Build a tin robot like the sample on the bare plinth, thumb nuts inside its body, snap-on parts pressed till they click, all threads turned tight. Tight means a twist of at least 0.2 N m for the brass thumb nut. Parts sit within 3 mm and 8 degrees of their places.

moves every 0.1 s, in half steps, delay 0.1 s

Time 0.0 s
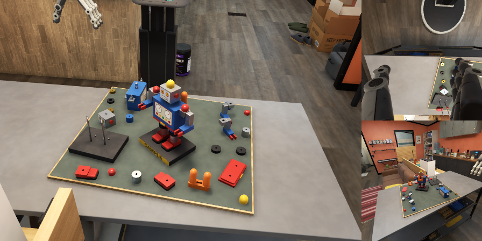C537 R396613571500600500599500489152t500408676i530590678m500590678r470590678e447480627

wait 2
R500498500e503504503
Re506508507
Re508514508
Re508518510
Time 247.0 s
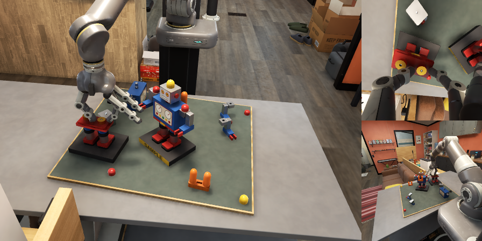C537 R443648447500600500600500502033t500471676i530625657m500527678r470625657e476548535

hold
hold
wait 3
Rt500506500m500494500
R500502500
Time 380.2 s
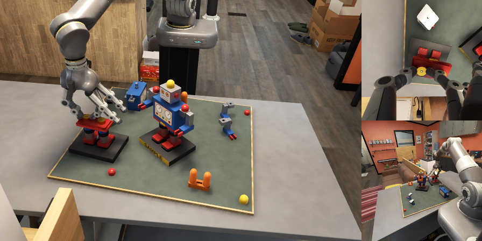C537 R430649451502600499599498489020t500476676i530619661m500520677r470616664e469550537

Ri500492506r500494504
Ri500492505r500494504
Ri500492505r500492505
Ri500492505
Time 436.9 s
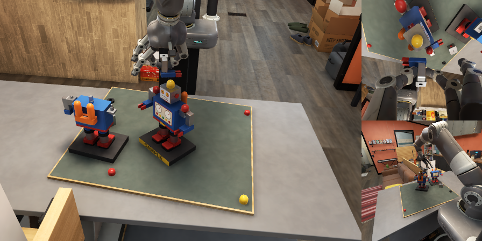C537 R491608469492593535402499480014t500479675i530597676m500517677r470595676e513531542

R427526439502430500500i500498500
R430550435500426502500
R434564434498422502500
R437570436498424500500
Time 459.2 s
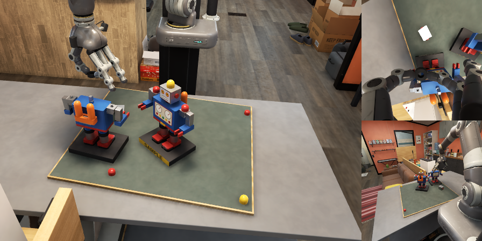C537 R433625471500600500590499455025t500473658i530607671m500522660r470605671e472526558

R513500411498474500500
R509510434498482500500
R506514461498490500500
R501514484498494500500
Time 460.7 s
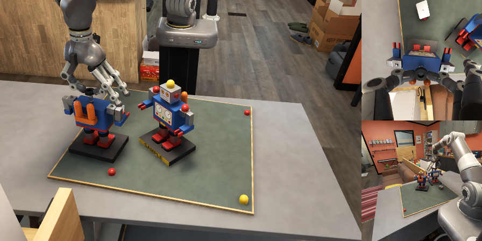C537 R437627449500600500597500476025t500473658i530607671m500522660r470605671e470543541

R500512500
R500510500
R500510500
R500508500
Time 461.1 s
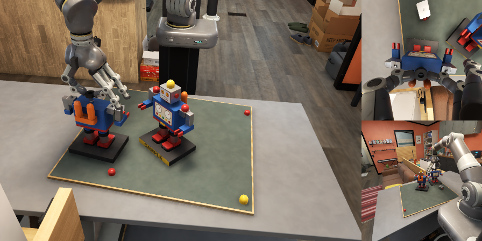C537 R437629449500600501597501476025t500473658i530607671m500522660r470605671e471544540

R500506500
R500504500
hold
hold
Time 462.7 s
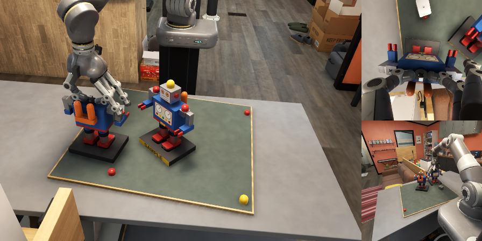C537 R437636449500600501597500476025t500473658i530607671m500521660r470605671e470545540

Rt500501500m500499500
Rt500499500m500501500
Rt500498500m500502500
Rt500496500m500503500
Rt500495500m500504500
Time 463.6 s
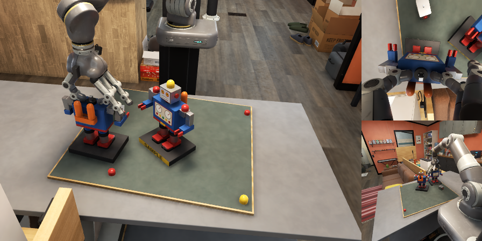C537 R437636449500600501597500476039t500467658i530616664m500530660r470614665e470545540

Rr500507495
Ri500504496r500503497
Rr500502498
Ri500501498r500502498
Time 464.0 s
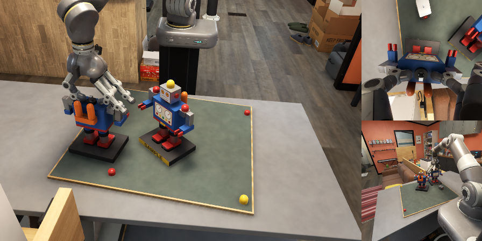C537 R437636449500600501597500476040t500467658i530622659m500530660r470622659e470545540

R500498500i500503497r500505496
R502490500504500499500i500503497
R504478499506498499500r500502498
R511464504506494499500i500503497
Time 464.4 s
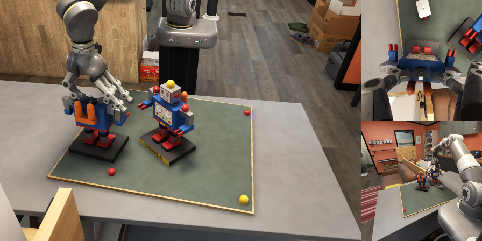C537 R437634449500600502597501476040t500467658i530619662m500530660r470625657e470546539

R522448511504492499500i500506495
R537436506
R556432495
R571436476498504500500i500503497
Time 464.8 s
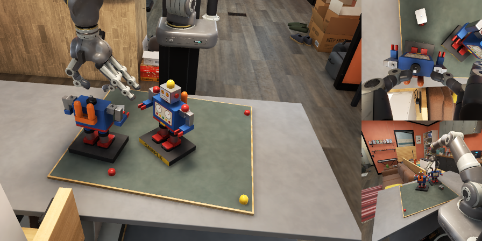C537 R443622450500600504598501480040t500467658i530623659m500530660r470625657e473542540

R583438460498510500500
R589436451498512500500i500501499
R591440448496512501500i500503497
R583446450496514501500
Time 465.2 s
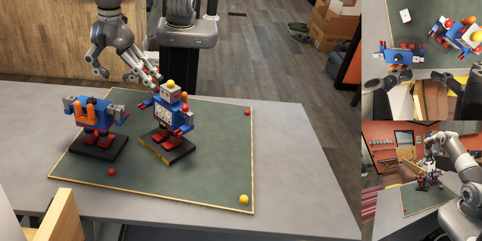C537 R462608441500600502596501473040t500467658i530622660m500530660r470625657e482541537

R573460453496514501500
R551494455496512501500
R524532462496512501500
R497570468496510501500
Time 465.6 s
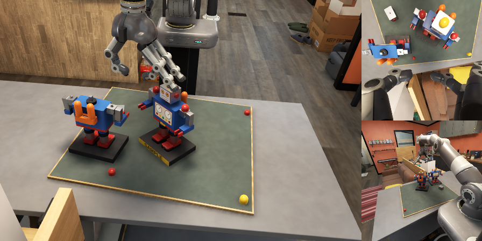C537 R476602431499600499593501464040t500467658i530622659m500530660r470625657e491550529

R477596471494510501500
R467612473494510503500
R465616473494510503500
R463618472494510501500
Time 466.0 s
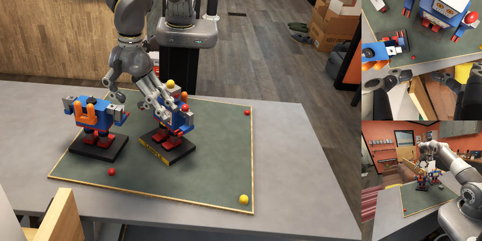C537 R471623425497600496590501456040t500467658i530622659m500530660r470625657e489557525

R461616472494510501500
R463616474494510503500
R463616474492510503500
R462614476492510503500
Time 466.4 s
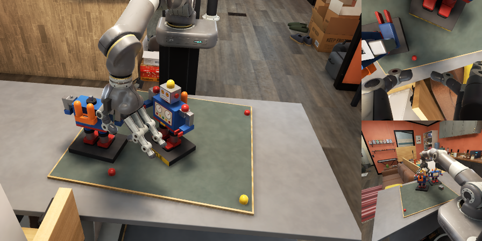C537 R464649419495600494586501449040t500467658i530622659m500530660r470625657e486570521

R461610482494510503500
R464592492494510503500
R468572503494508503500
R475542510494506503500
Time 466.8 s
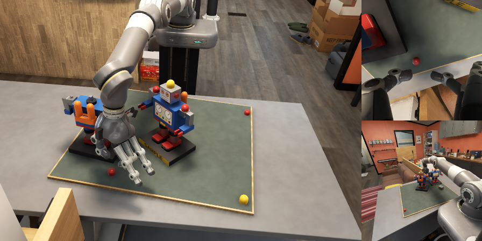C537 R456670416493599491582501442040t500467658i530622659m500530660r470625657e483585518

R484522513
R491508510496502501500
hold
hold
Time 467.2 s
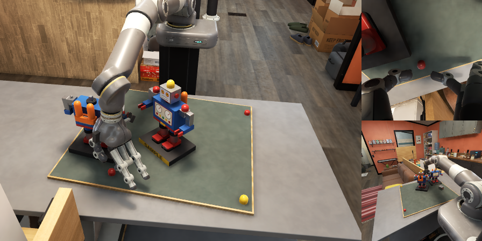C537 R453675418492599489580500440040t500467658i530622659m500530660r470625657e480581519

hold
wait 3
R500506500t500502499i500502498m500498499
R500514500t500507497i500500499m500490496r500496504
R500526500t500503499i500503498m500496499r500499500
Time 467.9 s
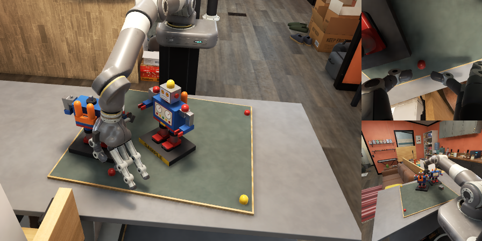C537 R453675418492599489580500440040t500467658i530622660m500530660r470625657e480581519

R500532500t500508498i500501499m500489497r500496503
R500532500t500500501i500505496m500499501r500502498
R500528500500498500500t500499501i500505496m500504502
R500522500
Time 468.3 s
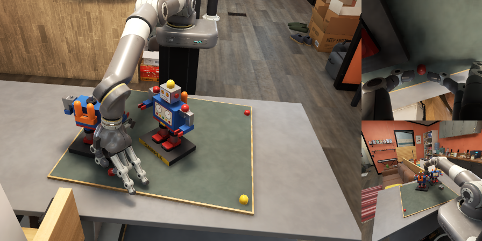C537 R453682418492599489580500440024t500473656i530620661m500521657r470622659e480585518

R500512500500500500500i500503497
hold
R500502500
hold
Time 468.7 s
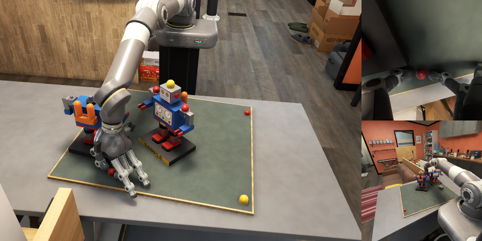C537 R453685418492599489581500441033t500471658i530625657m500527660r470624657e480587518

Rm500501501
Rt500505501m500497501
Rt500506501m500496501
Rm500496500
Rm500495500
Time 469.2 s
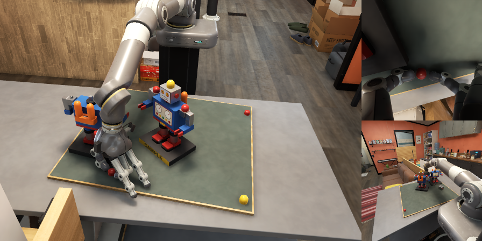C537 R454685418492599489581500441029t500474658i530625657m500526660r470624657e480587518

Rt500503500m500495500
Rm500495500
Rt500499500m500501500
Rt500499499i500498501m500498499r500499501
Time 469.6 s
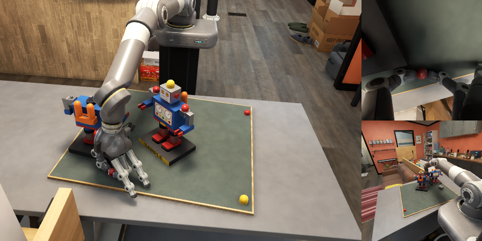C537 R453685418492599489581500441021t500477658i530625657m500521660r470624657e480587518

Rt500501498i500493506m500495497r500494505
Rt500502498i500493506m500494497r500493506
Rt500504499i500492506m500494498r500492506
Ri500492506r500492506
Rt500504499i500492506r500492506
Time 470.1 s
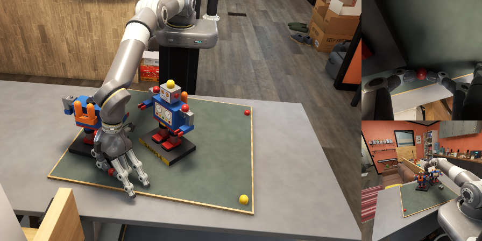C537 R454685418492599489581500441020t500476657i530622659m500519659r470618663e480587518

Ri500492506m500494498r500492505
Rr500492505
Rt500504498r500492505
Ri500492506r500492505
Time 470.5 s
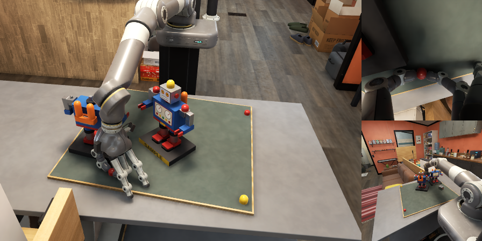C537 R454685418493599489581499441019t500477658i530621660m500519659r470608669e480587518

R498502500r500492505
R501492496502500502500
R505476491
R506450489502500502500i500492505m500494498r500499500
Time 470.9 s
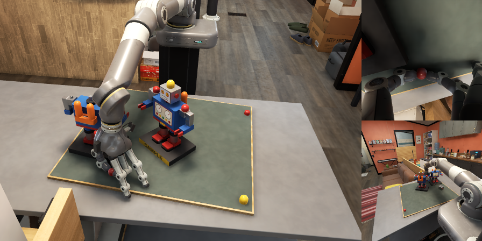C537 R454684418493599489581499441019t500477657i530617662m500519659r470599675e480588518

R507426493i500492505
R510408500500502502500i500492505
R519398503496504503500i500493504r500498501
R535394500495504505500i500493504r500497501e516408522
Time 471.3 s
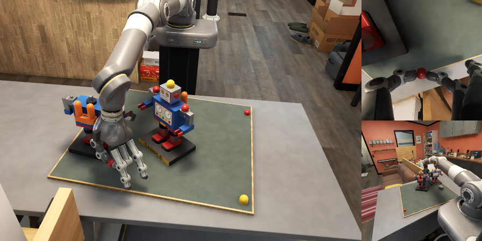C537 R455669416492599489580500440019t500477657i530608669m500519659r470598675e482582518

R550396498493506507500i500494504
R560402492493510507500
R560408492495514505500i500495503
R545426501498528502500i500494503
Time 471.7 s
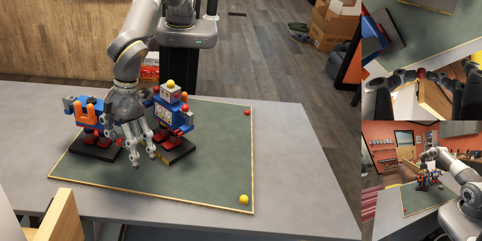C537 R465646415487598484577500436019t500477657i530601673m500519659r470595676e488563523

R523446514500544500500
R499470531504562497500
R481486544505576493500
R470492550505582491500
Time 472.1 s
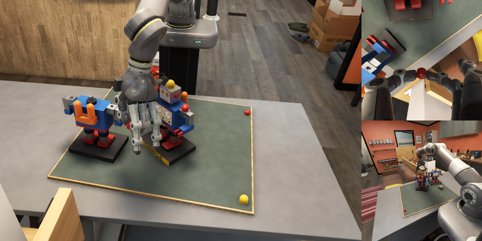C537 R471634419482598489552500415019t500477657i530595676m500519659r470595676e495557524

R464486553503580491500
R464466553503566493500
R464446553501550494500
R462422553501534496500
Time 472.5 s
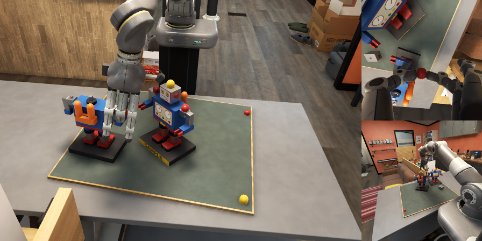C537 R464630430485599500497500400019t500477657i530595676m500519659r470595676e493553526

R462410553502520500500
R473426547503508504500
R483456541503498506500
R491506530503494506500
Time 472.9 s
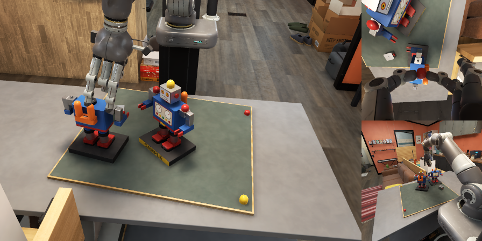C537 R456613441486599503479499402019t500477657i530595676m500519659r470595676e492541535

R495550517503494504500
R496576501502498500500
R492578491499504496500
R490562489499508494500
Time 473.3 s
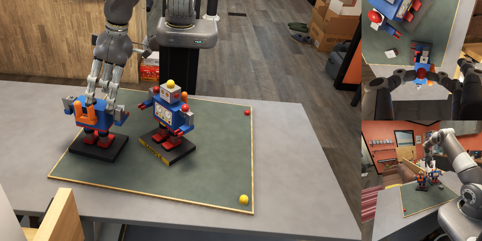C537 R455620445484599504481500402019t500477657i530595676m500519659r470595676e492538537

R493538493499508496500
R497516496
R500504498498502498500
hold
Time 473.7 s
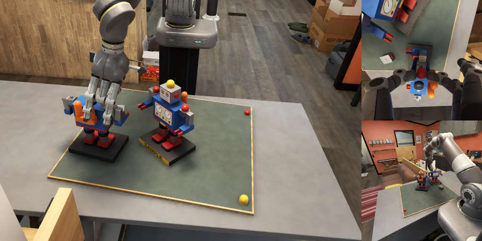C537 R453630444486599504477501403019t500477657i530595676m500519659r470595676e490543534

hold
hold
hold
hold
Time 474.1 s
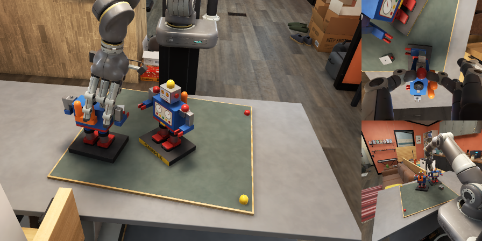C537 R453630443487599503476500403019t500477657i530595676m500519659r470595676e489543534

R498502502
R500504502
R500506502
R500510502500500498500
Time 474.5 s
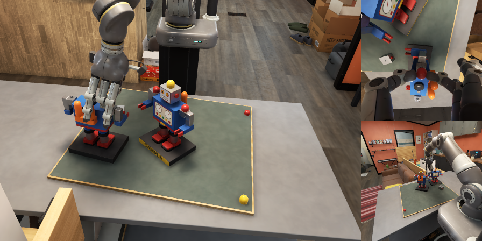C537 R453631444487599503476500403019t500477657i530595676m500519659r470595676e489543534

R500512502
R498512502
R500510500
R500508500
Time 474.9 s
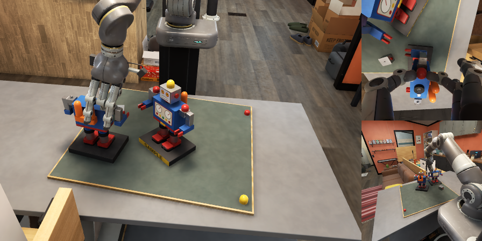C537 R453633444488599503476500403019t500477657i530595676m500519659r470595676e489543534

R500506500
hold
hold
R500500500
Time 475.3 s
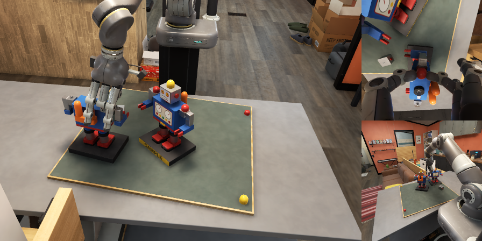C537 R453634444488599503476500403019t500477657i530595676m500519659r470595676e489543534

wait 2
Rt500502499m500497499
Rt500501500m500499500
Rt500498500m500501500
Rt500497500m500503500
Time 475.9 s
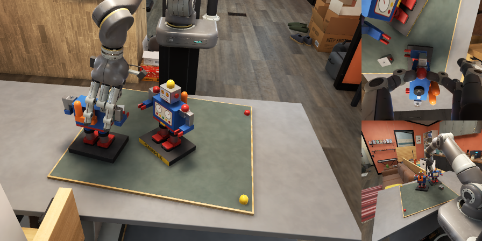C537 R453635444488599503476500403020t500477658i530595676m500520660r470595676e489543534

Rt500497500
hold
Ri500511494m500502500r500511494
Ri500519489r500519489
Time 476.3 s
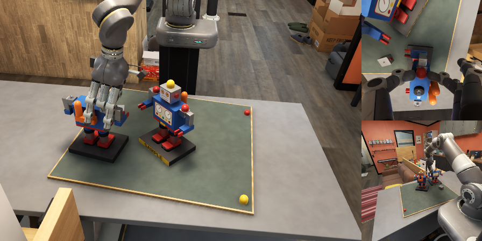C537 R453634444488599503476500403025t500474658i530595676m500522660r470595676e489543534

Ri500520488r500520488
Ri500518488r500518488
R500500500499500496500i500511492r500513491
R500498500499500492500i500508494r500508493
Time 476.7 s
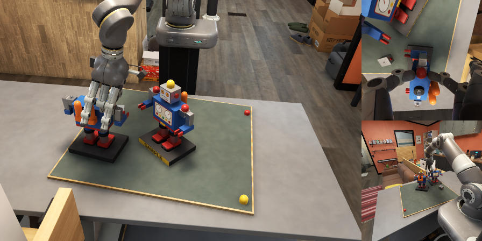C537 R453634444488599503476500403027t500474658i530618662m500524660r470618662e489543534

R500496500498500490500i500504496r500504496
R500494500496500490500r500502498
R500496500496500490500
R500496500496500490500i500503497
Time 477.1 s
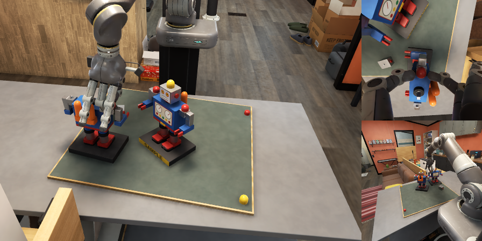C537 R453634444495600501476500403027t500473658i530620661m500524660r470624657e486543535

R500498500499500492500i500503497
Ri500503497
hold
Ri500506494
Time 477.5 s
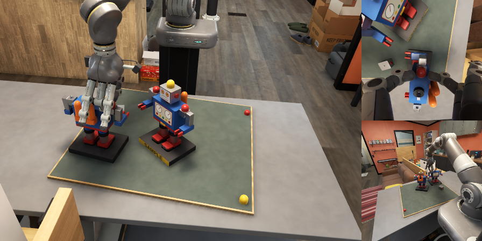C537 R453633444500600500476500403027t500473658i530618663m500524660r470624657e484543535

hold
Rt500505500m500495500
hold
Rt500505500m500495500
Rt500504500m500495500
Rm500495500
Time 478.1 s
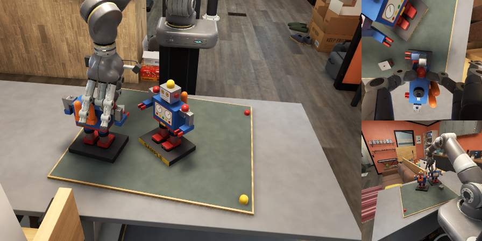C537 R453633444500600500476500403019t500478658i530619662m500519660r470624657e484543535

Rt500501499m500495498
R500500500t500508494i500503498m500484490r500495505
Rt500515490i500499501m500474482r500493506
Rt500518488i500495504m500472480r500493506
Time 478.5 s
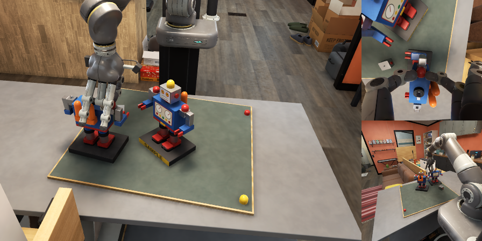C537 R453633444500600500476500403016t500478658i530620661m500517660r470623659e484543535

Rt500520488i500492506m500470480r500492506
Ri500492506r500492506
R500504500i500494504r500492506
R500508500t500520487i500493504r500492505
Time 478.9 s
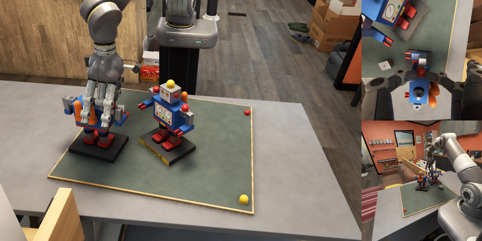C537 R453633444500600500476500403016t500478658i530612667m500517660r470613666e484543535

R500512502i500495503r500492505
R500518502i500494504r500493504
R500522500t500520488i500493504r500492504
R500524500i500495503
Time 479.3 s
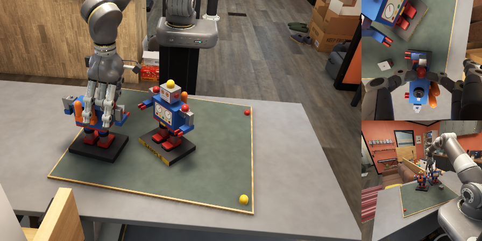C537 R453634444499600500476500403016t500478658i530605672m500518660r470604672e484543535

R500526500i500498501m500469480r500494503
R500528500i500498501r500494502
hold
hold
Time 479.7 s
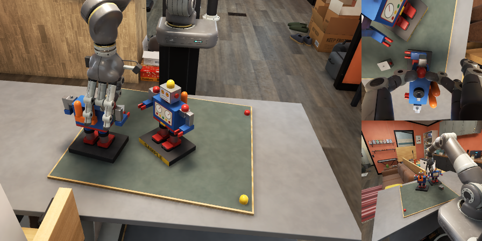C537 R453634444499600500476499403016t500478657i530601674m500518660r470596676e484543535

R500524500
R500518500
R500510500
R500502500
R500496500
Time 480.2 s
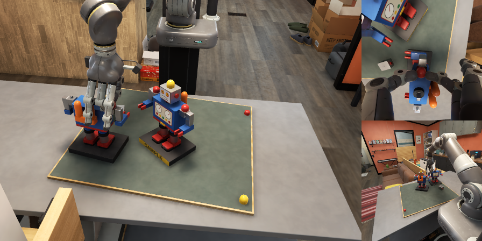C537 R453634444500600500476500403016t500478658i530600675m500518660r470594676e484543535

R500492500
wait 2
R502496500i500499500m500469477
R502500500
hold
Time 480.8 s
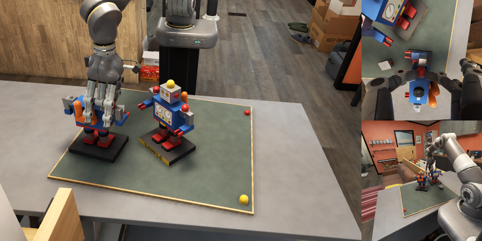C537 R453633444500600501476500403015t500479659i530599675m500517661r470594676e484543535

Ri500497501
hold
Ri500496501
Rt500515491i500499501m500475484
Rt500505497i500501500m500491495
Rt500499500i500502499m500501500
Rt500498500m500502500
R500500502t500496500m500504500
Rt500495500m500505500
